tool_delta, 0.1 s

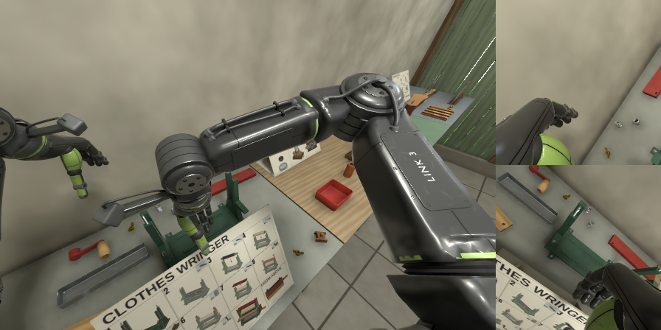R -102 372 187, 26 91 -33, -54 42 73, 39, tips 15 20 124, 21 74 125, 4 75 125, -12 75 122, -27 77 109. L -380 298 317, 0 100 0, 25 0 -97, 96, tips 15 12 123, 21 -106 124, 4 -106 125, -13 -107 122, -28 -104 102. Base. Head -14 40. Camera 670, 0 64 77, 100 0 0

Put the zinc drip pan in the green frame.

R498507510499501500501t500499500i500500500m500500500r500500500l500500500 L500500500 B500500500
